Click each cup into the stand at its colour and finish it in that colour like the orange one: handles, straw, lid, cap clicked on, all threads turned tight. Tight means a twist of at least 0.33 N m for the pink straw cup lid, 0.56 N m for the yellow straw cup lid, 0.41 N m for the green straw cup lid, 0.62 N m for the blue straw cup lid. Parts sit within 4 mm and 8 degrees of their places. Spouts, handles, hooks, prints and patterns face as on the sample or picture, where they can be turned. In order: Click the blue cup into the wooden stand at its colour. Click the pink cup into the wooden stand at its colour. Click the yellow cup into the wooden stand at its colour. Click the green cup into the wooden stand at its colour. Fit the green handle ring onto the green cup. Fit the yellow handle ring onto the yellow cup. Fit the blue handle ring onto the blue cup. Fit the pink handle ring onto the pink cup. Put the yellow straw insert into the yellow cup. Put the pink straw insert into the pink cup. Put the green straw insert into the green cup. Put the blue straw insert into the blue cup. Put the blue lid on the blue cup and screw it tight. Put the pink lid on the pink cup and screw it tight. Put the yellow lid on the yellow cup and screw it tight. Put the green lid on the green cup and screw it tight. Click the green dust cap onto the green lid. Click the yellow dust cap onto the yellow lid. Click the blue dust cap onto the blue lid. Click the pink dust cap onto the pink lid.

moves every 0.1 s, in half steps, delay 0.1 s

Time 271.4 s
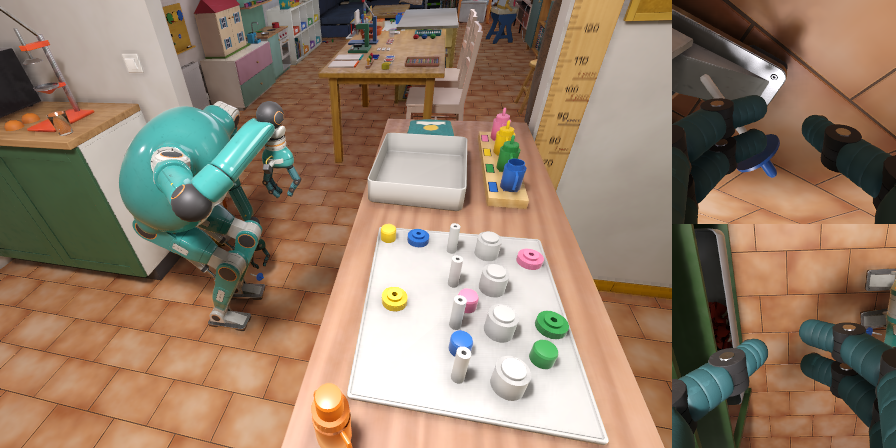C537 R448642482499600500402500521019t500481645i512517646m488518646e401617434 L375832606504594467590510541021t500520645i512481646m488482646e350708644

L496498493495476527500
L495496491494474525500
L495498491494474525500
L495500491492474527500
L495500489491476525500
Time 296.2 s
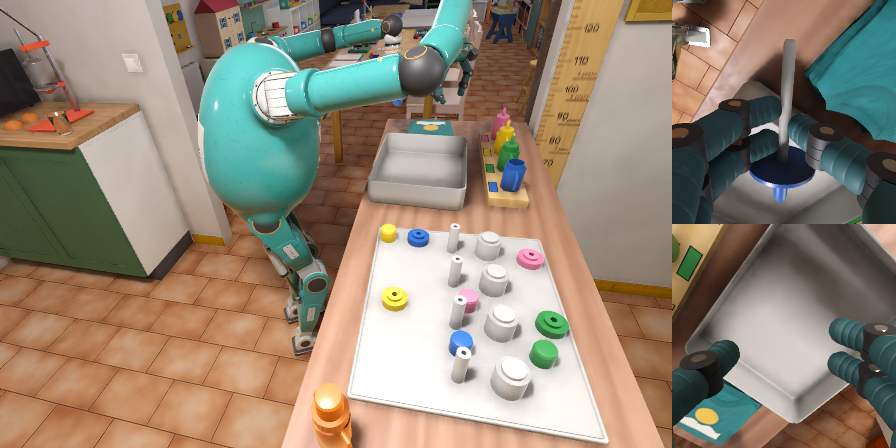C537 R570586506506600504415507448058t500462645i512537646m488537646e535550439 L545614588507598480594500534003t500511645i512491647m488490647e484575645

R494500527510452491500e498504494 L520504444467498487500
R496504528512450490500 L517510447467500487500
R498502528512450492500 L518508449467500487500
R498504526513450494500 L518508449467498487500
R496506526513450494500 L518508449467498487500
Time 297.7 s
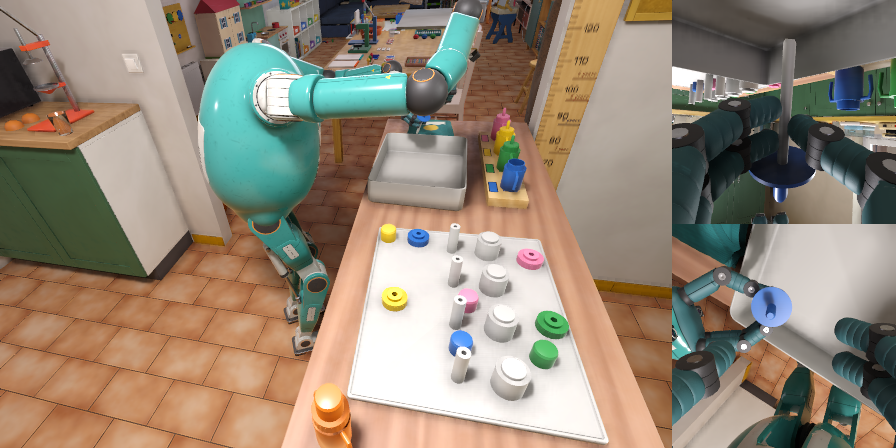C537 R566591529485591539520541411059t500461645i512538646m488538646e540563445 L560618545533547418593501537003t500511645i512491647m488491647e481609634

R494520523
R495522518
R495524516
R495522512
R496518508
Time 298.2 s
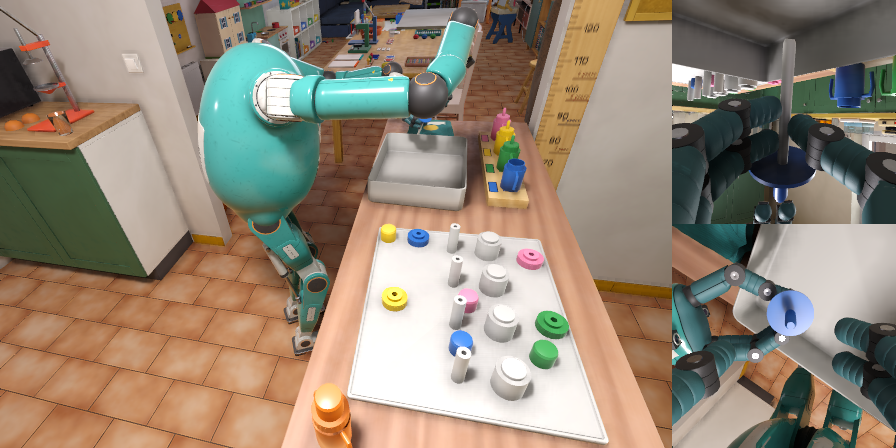C537 R565597534485591538521541411059t500461645i512538646m488538646e541566448 L561618544533547418593500538003t500511645i512491647m488491647e482609633

R499510504
hold
hold
hold
R500510500
R498520501501500502500
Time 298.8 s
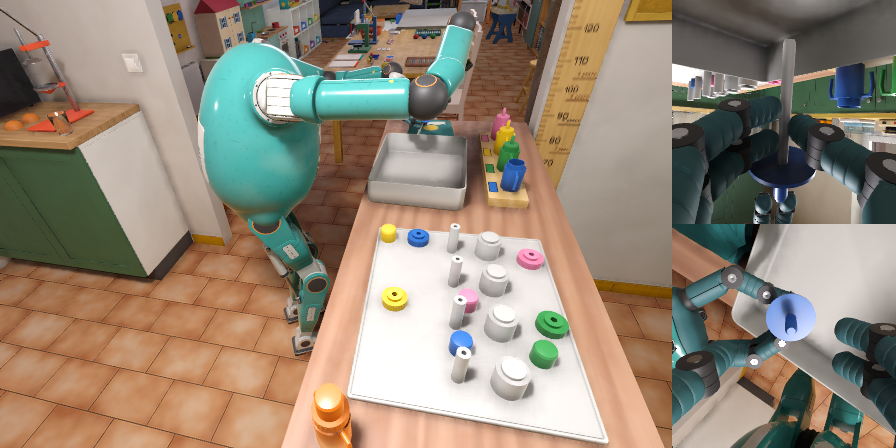C537 R565599535485591538521541411059t500461645i512538646m488538646e541567448 L561618544533547418593500538003t500511645i512491647m488491647e482609633

R495528506
R495530510
R493532513
R494530514
R496528514
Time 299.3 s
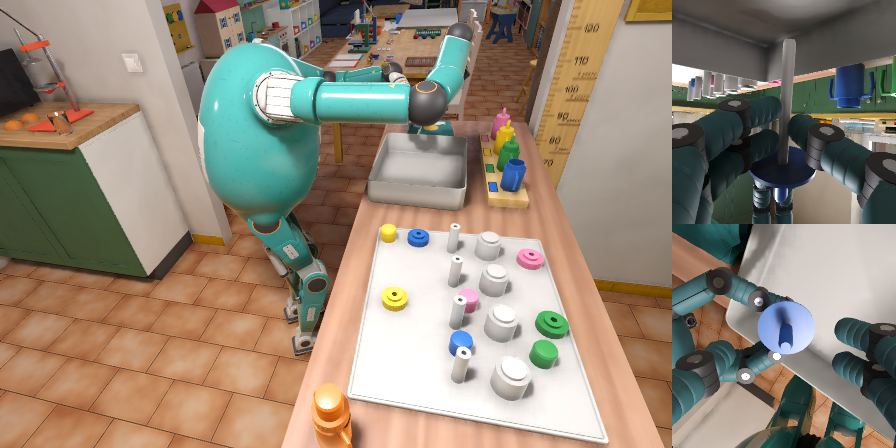C537 R563607537484591539521541411059t500461645i512538646m488538646e541572449 L561618544533547418593500538003t500511645i512491647m488491647e482609633

R495526512
R496522508
R497516505
R499508504
hold
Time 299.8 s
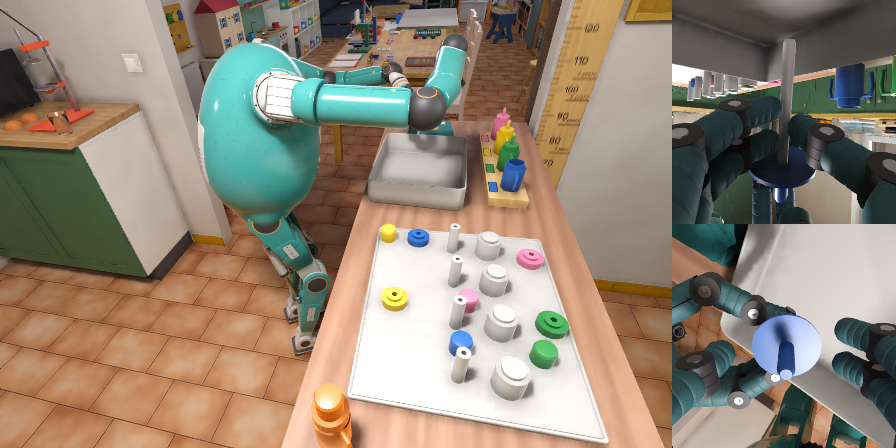C537 R562612539484591539521541411059t500461645i512538646m488538646e541574450 L561618544533547418593500538003t500511645i512491647m488491647e482609633

hold
hold
R498504501496500499500t500501500i500499500m500499500
R496506501493498498500t500505500i500497500m500497500
R497504503t500503500
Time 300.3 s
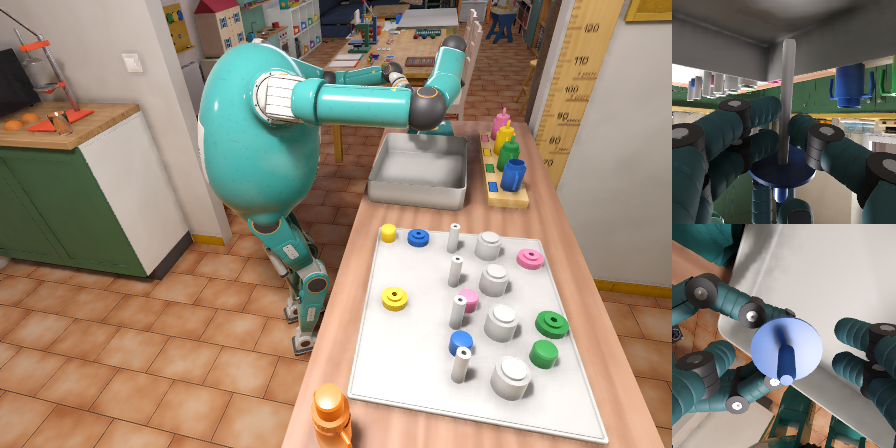C537 R562613540484592536521539410058t500462645i512537646m488537646e542574451 L561618544533547418593500538003t500511645i512491647m488491647e482609633

R499502503497500499500m500498500
Rt500506500i500495500m500495500
Rt500501500i500499500m500499500
Rt500505500i500496500m500496500
Rt500499500i500499500m500499500
Rt500499500
Rm500501500
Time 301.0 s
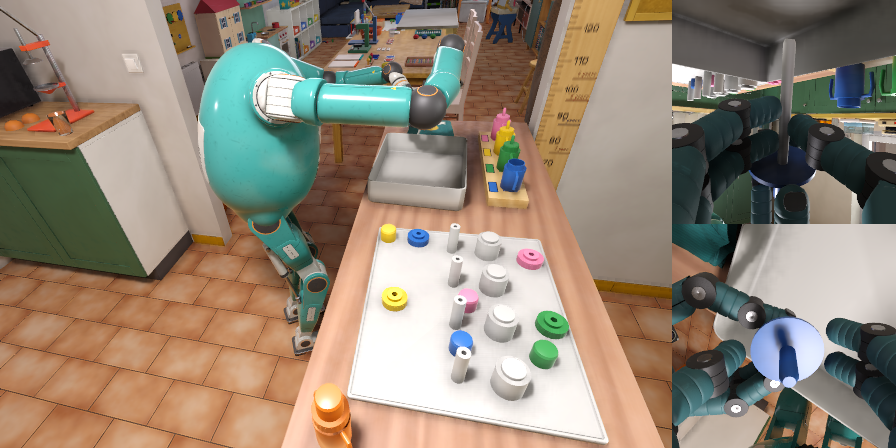C537 R562614540485592535522538410049t500467645i512533646m488532647e542574452 L561618544533547418593500538003t500511645i512491647m488491647e482609633

hold
R498502501
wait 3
Rt500505500i500495500m500495500
hold
Rm500495500
Rt500505500i500495500m500495500
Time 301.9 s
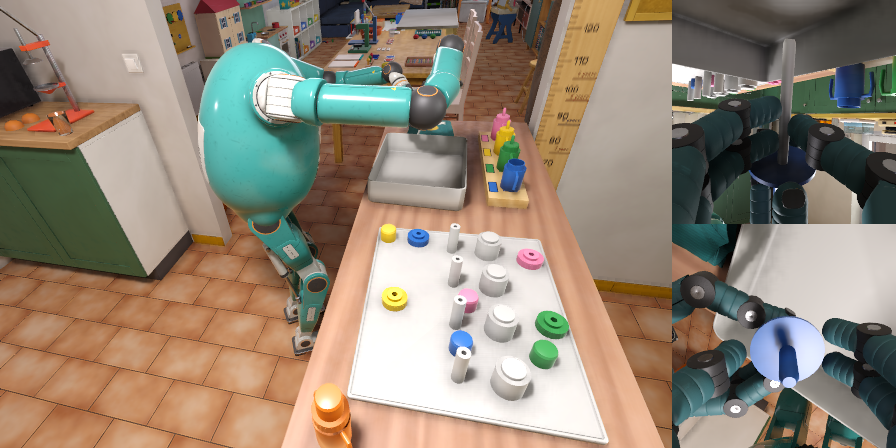C537 R562614540485592535522538410044t500469645i512530646m488530647e542574452 L561618544533547418593500538003t500511645i512491647m488491647e482609633

Rt500501500i500499500m500499500
Rt500504499i500498499m500497499
Rm500498499
Rt500505499i500496499m500496499
Ri500496500
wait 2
L500502500t500496498i500503498m500504498
Lt500499500i500501500m500501500
L500502500t500501500i500499500m500499500
Lt500502500i500498500m500498500
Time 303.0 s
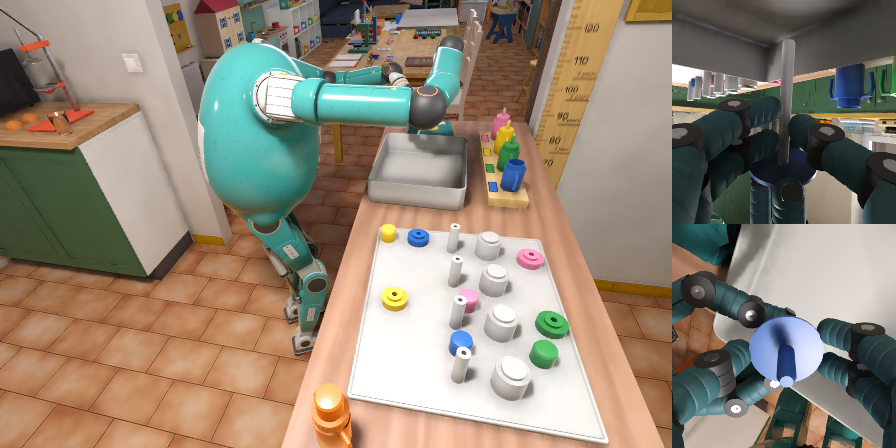C537 R562614540485592535522538410038t500472645i512528647m488528646e542574452 L561618544533547418593500538003t500511645i512490647m488491647e481609633

Lt500503500i500497500m500496500
Lt500504500i500496500m500495500
Lt500506500i500494500m500494500
hold
hold
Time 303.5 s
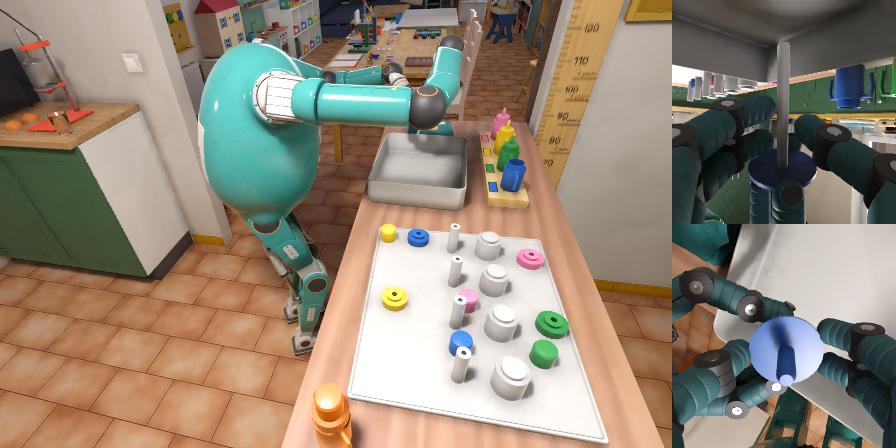C537 R562614540485592535522538410038t500472645i512528647m488528646e542574452 L561619544533547418593500538015t500517645i512485647m488485647e481609633

L494494514
L487484531
L475472554
L462464574503500501500
L452460588512500505500
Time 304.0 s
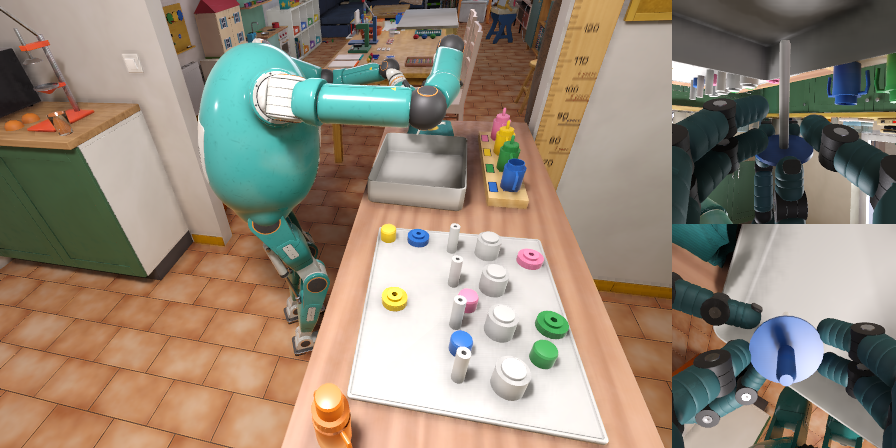C537 R562614540485592535522538410038t500472645i512528647m488528646e542574452 L558615551533547418593500538019t500519645i512483647m488483647e478608638

L445458592522502510500
L440460590529502512500
L438466584531500513500
L438472578533500513500
L439476573533502513500
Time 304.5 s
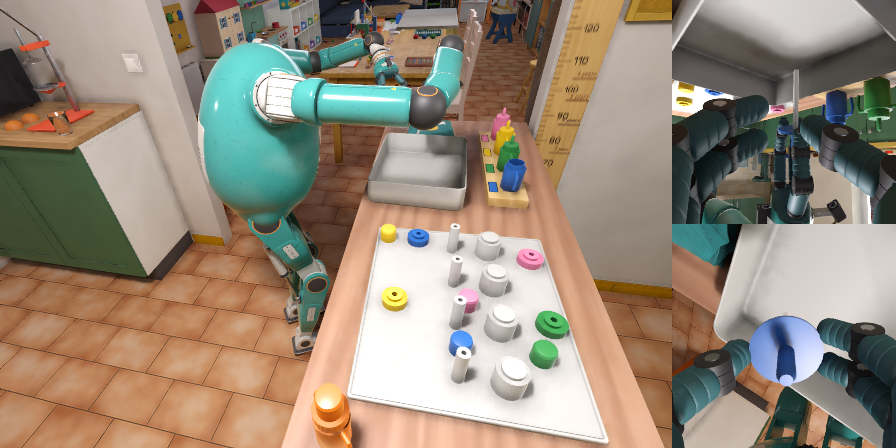C537 R562614540485592535522538410038t500472645i512528647m488528646e542574452 L542606575529565430592500538019t500519645i512483647m488483647e466592654

L440478569532502515500
L441480566532500515500
L440480564531500513500
L440482563531502513500
L440482564531502513500
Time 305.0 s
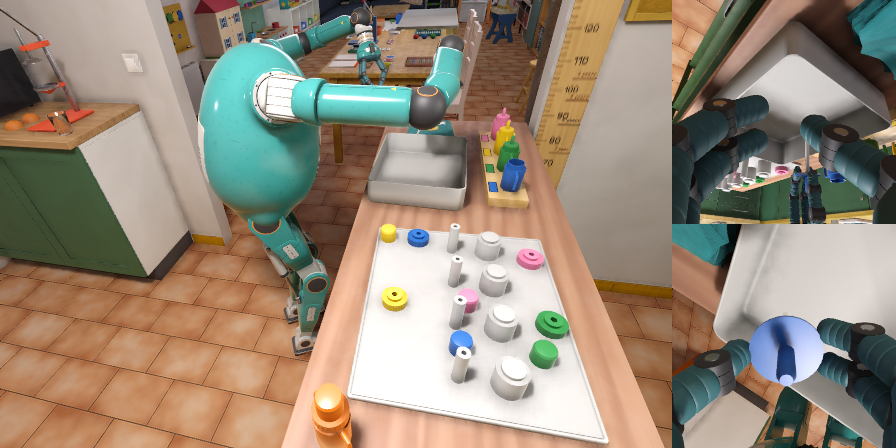C537 R562614540485592535522538410038t500472645i512528647m488528646e542574452 L523600597518588456593500538019t500519645i512483647m488483647e454573662

L439482567534500515500
L436480570534500515500
L432480571531500513500
L433482569529500512500
L438484565524500511500
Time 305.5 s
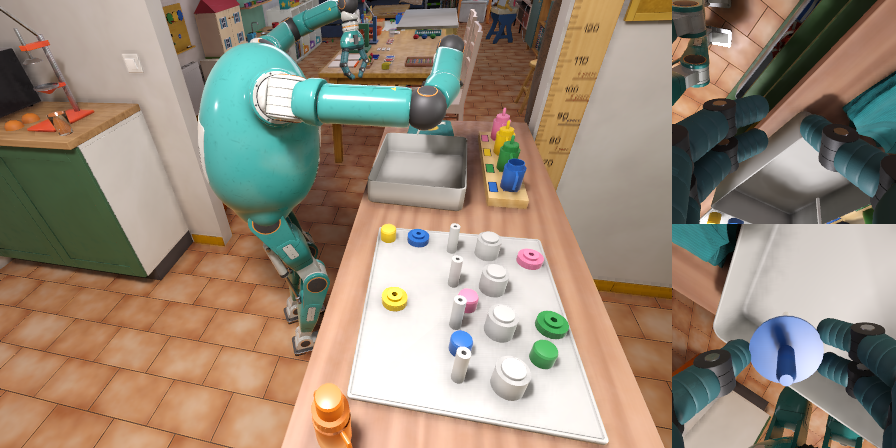C537 R562614540485592535522538410038t500472645i512528647m488528646e542574452 L507595614508598482593499538019t500519645i512483647m488483647e444563665

L450486555519500509500
L459488544514502506500
L471492530510502505500
L483496518506500505500
L492498509
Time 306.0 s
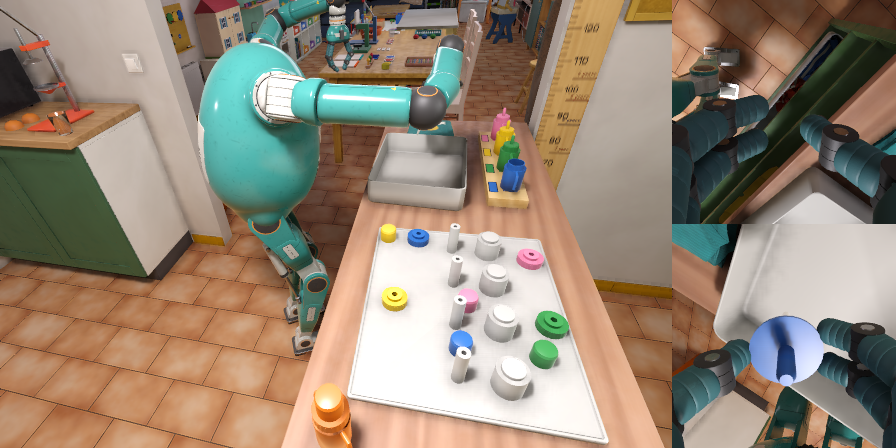C537 R561614540485592535522538410038t500472645i512528647m488528646e542574452 L494592628501600499593499537019t500519645i512483647m488483647e432556665

hold
hold
hold
B500501505
B500503519
B501506537
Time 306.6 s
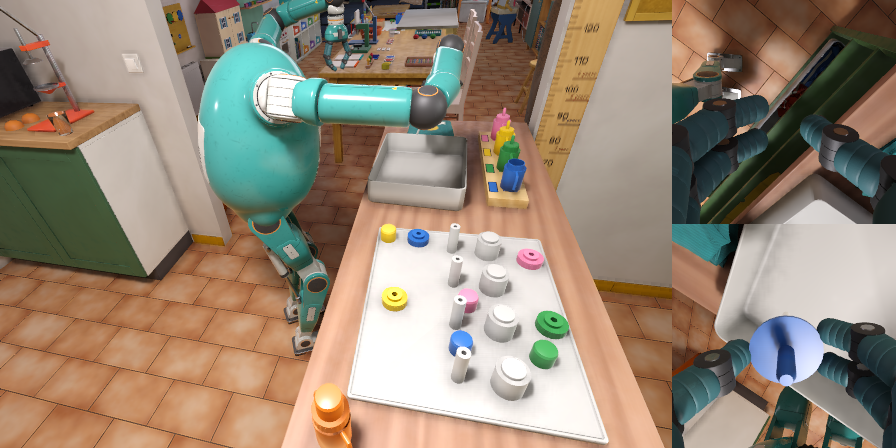C537 R561614541484592535523538410038t500472645i512528647m488528646e542574452 L492592630500600500592500539019t500519645i512483647m488483647e430555665

B502508548
B503508548
B502506536
B501502517
hold
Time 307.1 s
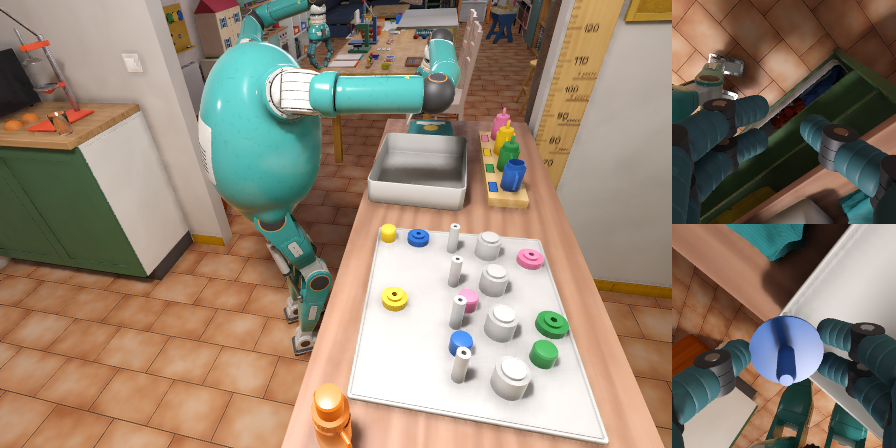C537 R557614565479592532536538415038t500472645i512528647m488527646e552574474 L475592641500600499585500552019t500519645i512483647m488483647e408555666

hold
L500500500
hold
hold
hold
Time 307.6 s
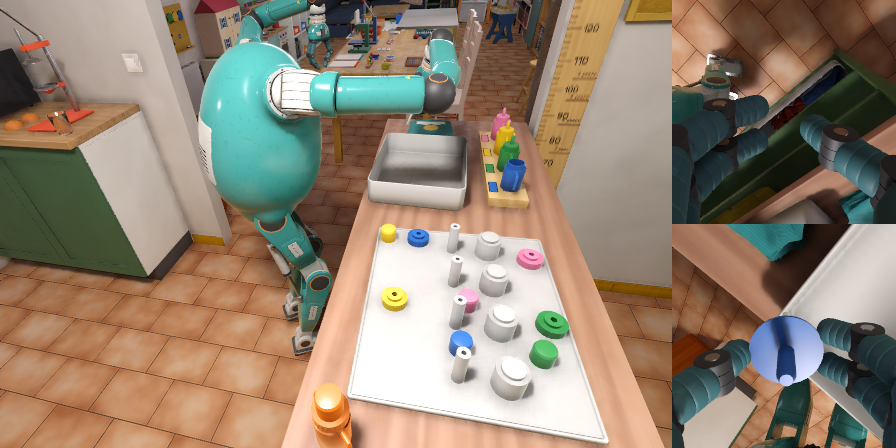C537 R557614564479592532536538415038t500472645i512528647m488527646e552574473 L475592641500600500585500552019t500519645i512483647m488483647e409555666

hold
R510496486500502500500
R524492470498506498500
R541488448494512497500
R557486430491518495500
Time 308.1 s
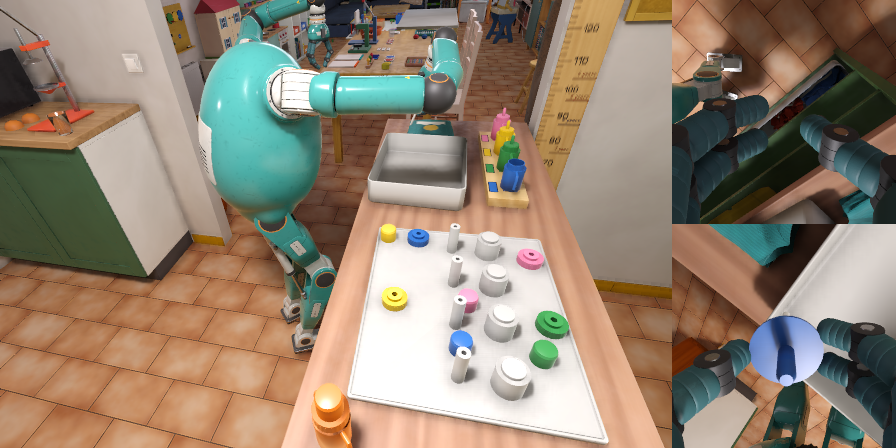C537 R563612557482593531532535412038t500472645i512528647m488527646e552572469 L475592641500600500585500552019t500519645i512483647m488483647e408555666

R569484416489524493500i500496499m500498500
R576484407487528494500
R578484405487530494500
R577484403485532494500
R577484403481534495500
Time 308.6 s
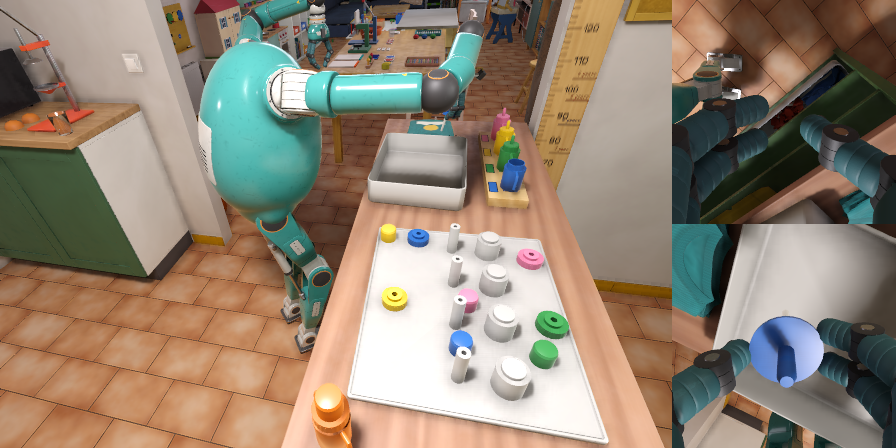C537 R581609535493597524512525404038t500472645i512527647m488528647e549567458 L475592641500600500585500552019t500519645i512483647m488483647e408555666

R580484404481534497500
R580484404482534498500
R580484404484534498500
R578488406484530498500
R574494409484526500500
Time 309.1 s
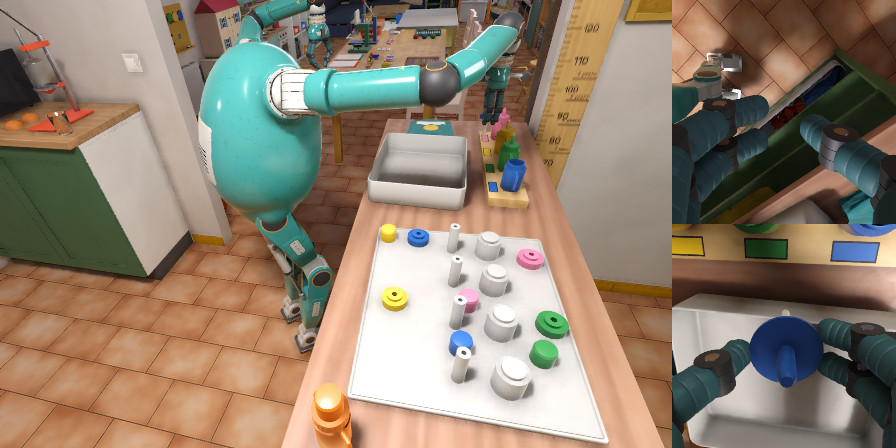C537 R603604508501600509481509402038t500472645i512527646m488528647e548562454 L475592641500600500585500552019t500519645i512483647m488483647e408555666

R564502423488522500500
R552512436492516499500
R540524454494510499500
R528534468494506499500
R516548484
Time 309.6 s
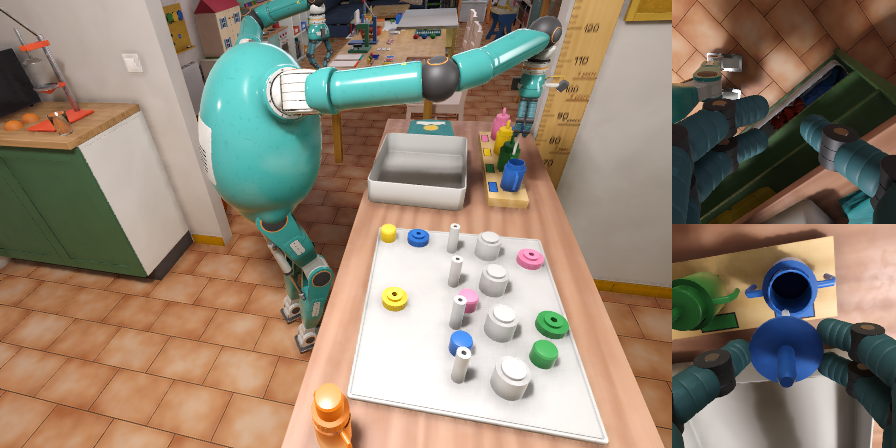C537 R618608489501600500465500406038t500472645i512527646m488528647e550562460 L475592641500600500585500552019t500519645i512483647m488483647e408555666

R507558493
R502564498
R500562500500502500500
R500548500
R500532502
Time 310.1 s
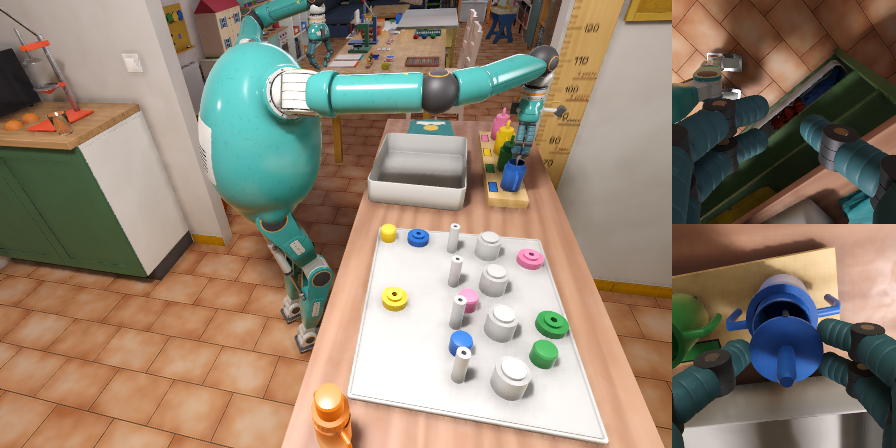C537 R619623488501600499464499407038t500472645i512527646m488528647e550568459 L475592641500600500585500552019t500519645i512483647m488483647e409555666

R500516502
hold
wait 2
R500504500
R500508502
R500508502
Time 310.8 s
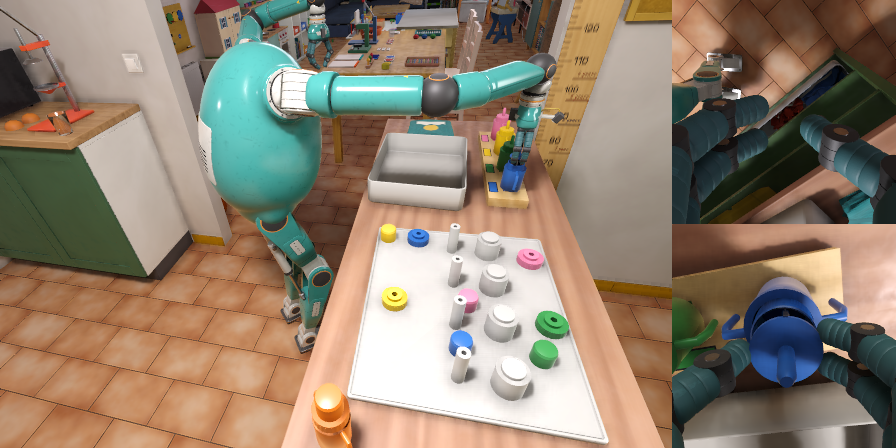C537 R619626488501600499464500407038t500472645i512527646m488528647e550570459 L475592641500600500585500552019t500519645i512483647m488483647e408555666

R500508500
R500508500
R500510500
R502510500
R502508500
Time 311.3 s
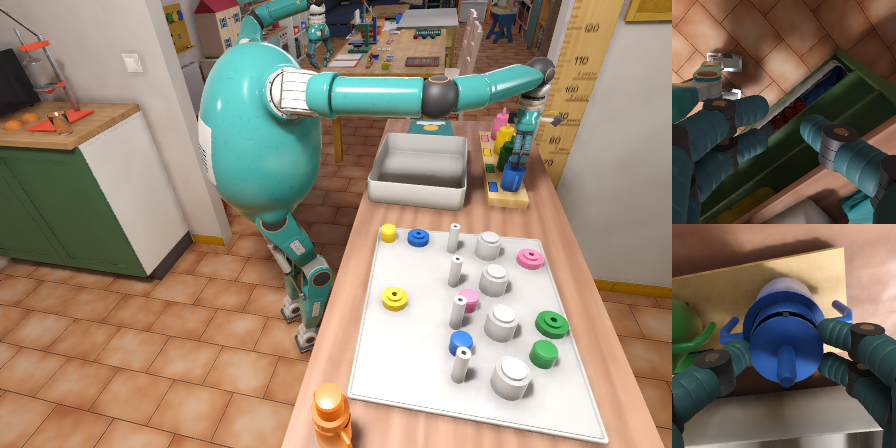C537 R619629488501600499464500407038t500472645i512527646m488528647e550571459 L475592641500600500585500552019t500519645i512483647m488483647e408555666

R500508500
R500508500
R500508500
hold
R500500500
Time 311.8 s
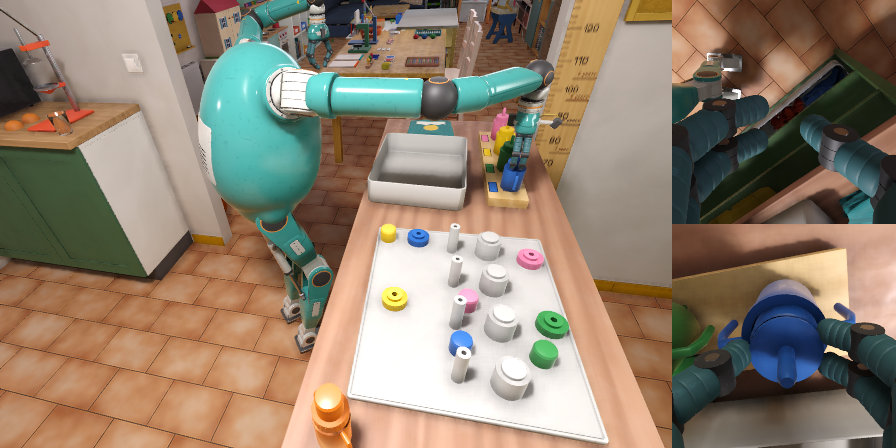C537 R619630488501600499464500407038t500473645i512527646m488528647e550572460 L475592641500600500585500552019t500519645i512483647m488483647e409555666

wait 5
R500502500t500502500i500498500m500498500
R500504500t500501500i500499500m500499500
R500506500t500499500i500501500m500501500
Rt500497500i500503500m500503500
R500506500
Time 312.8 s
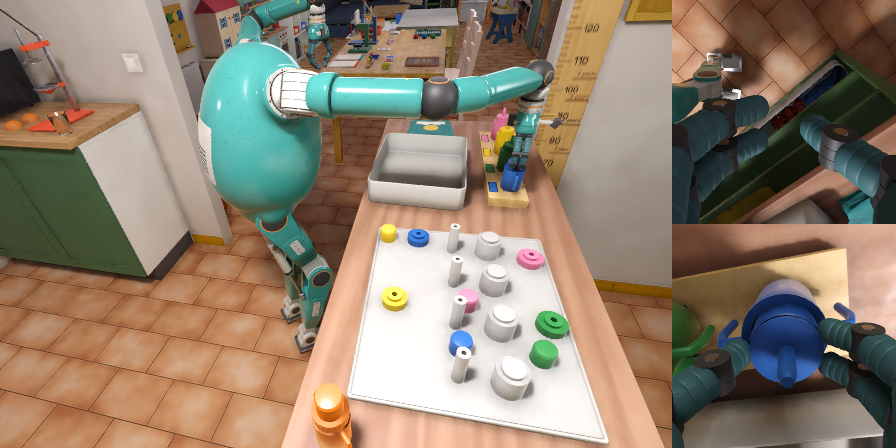C537 R619630488501600499464500407040t500472645i512528647m488529647e550572460 L475592641500600500585500552019t500519645i512483647m488483647e408555666

hold
hold
Rt500499500
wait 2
R502500500m500499500
hold
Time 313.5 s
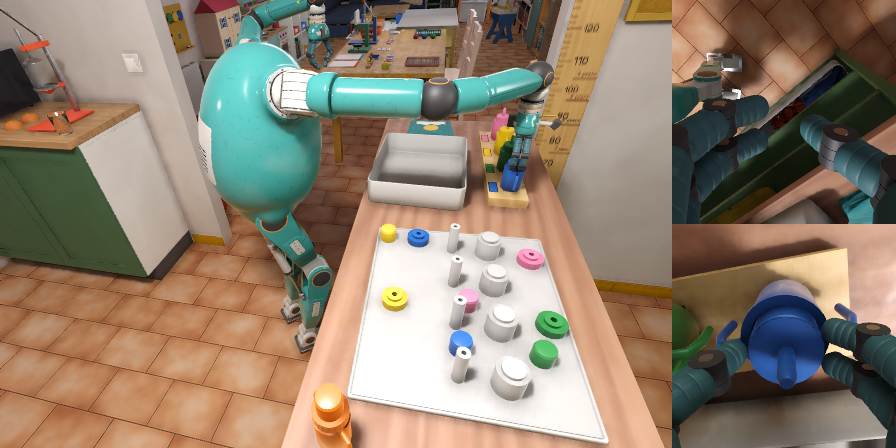C537 R619631488501600499464500407045t500469645i512531647m488531647e550572460 L475592641500600500585500552019t500519645i512483647m488483647e408555666

hold
hold
R500482500t500491500i500508500m500508500
R498460498500498500500t500487500i500512500m500513500
R489432491500494500500
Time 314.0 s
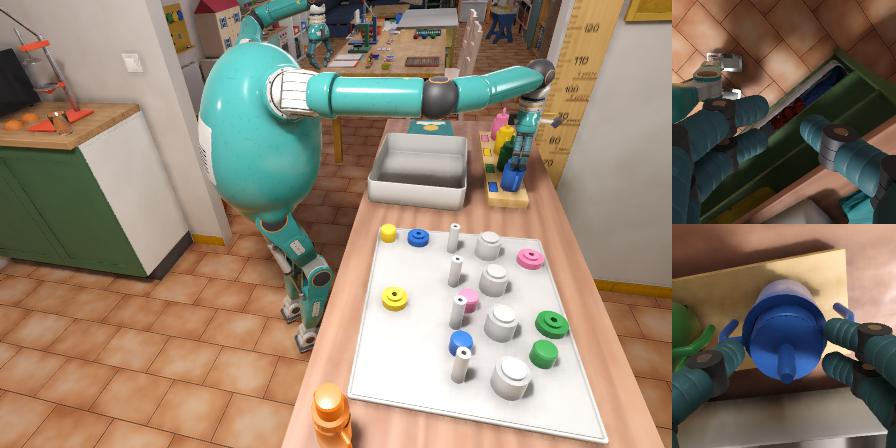C537 R620628488501600499464500407051t500465646i512534647m488533647e550572460 L475592641500600500585500552019t500519645i512483647m488483647e408555666

R471416482500490500500i500507500
R445428465500482500500
R416454447500474502500m500501500
R400476437500470502500
R396486434500466502500
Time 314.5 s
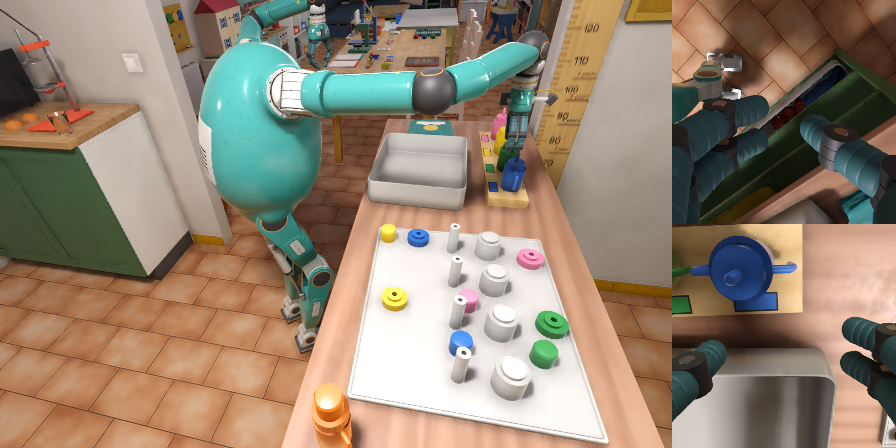C537 R605611479501600499480499402070t500456645i512542647m488543647e543563444 L475592641500600500585500552019t500519645i512483647m488483647e408555666

R394494434500462502500
R392498434500458502500
R390500432500456502500
R392500432500456502500
R394504432500458502500
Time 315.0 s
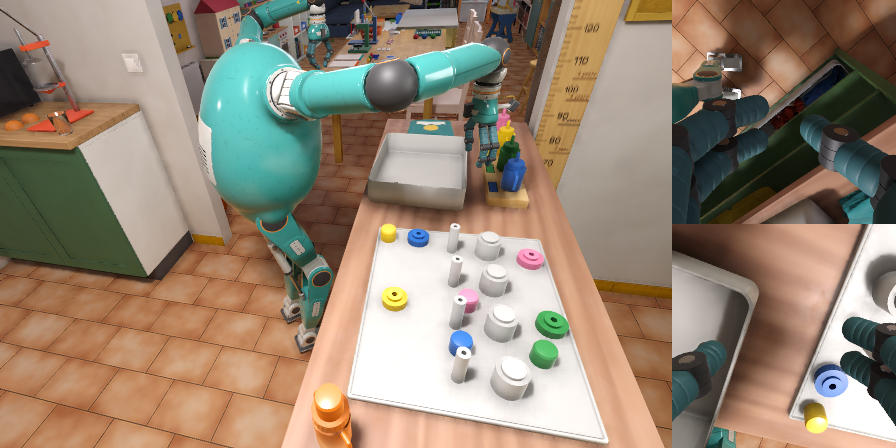C537 R576610461502600499518499402070t500456645i512543647m488543647e518550418 L475592641500600499585500552019t500519645i512483647m488483647e408555666

R394510434500458502500e383428474
R396522436500458502500e389442485
R403538439500458502500e400454494
R422570450500460502500e439474500
R447596465498464502500e482494500
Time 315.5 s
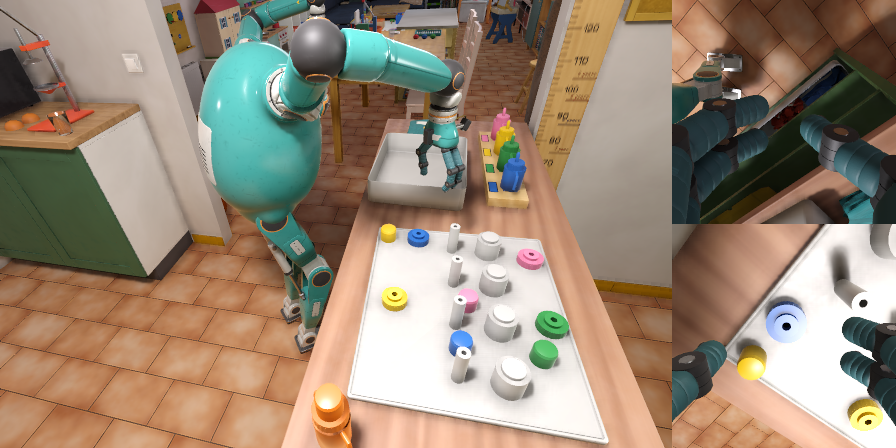C537 R548617443501600500554500416070t500456645i512543647m488543647e487532411 L475592641500600500585500552019t500519645i512483647m488483647e408555666

R464606477498468502500
R476602485500472502500
R487586492500480500500
R493570495500486500500
R498550498500492500500
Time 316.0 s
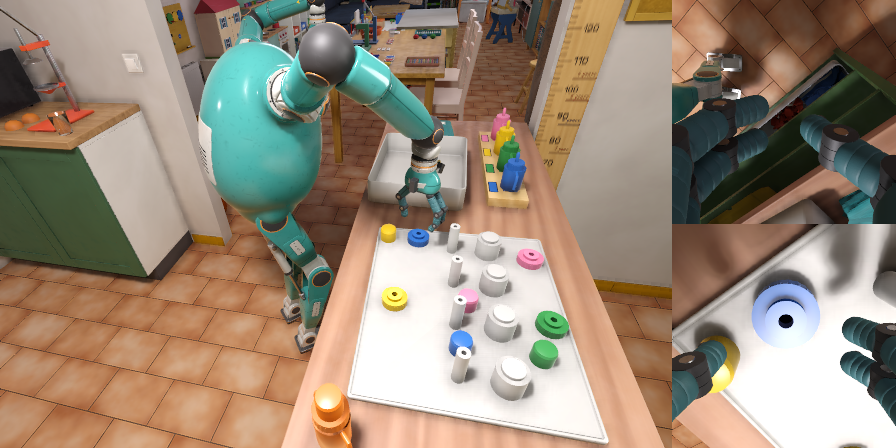C537 R540643439500600500574500432070t500456645i512543647m488543647e491534411 L475592641500600500585500552019t500519645i512483647m488483647e408555666

R500532500
R500514500
R500504500
hold
R500500500500498500500
hold
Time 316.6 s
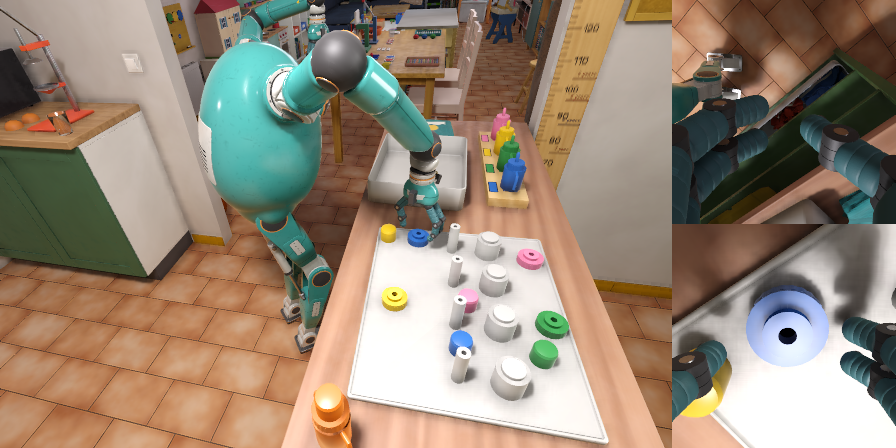C537 R540649438500600500575500434070t500456645i512543647m488543647e495537411 L475592641500600500585500552019t500519645i512483647m488483647e408555666

hold
R502510502
R505520503
R505526503
R502524502
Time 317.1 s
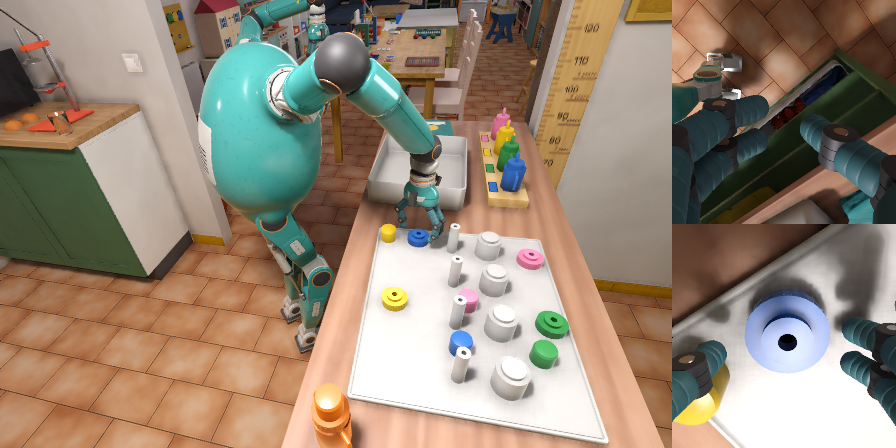C537 R540651439500600500576500435070t500456645i512543647m488543647e497538411 L475592641500600500585500552019t500519645i512483647m488483647e408555666

R500518500
R500512500
R500506500
hold
hold
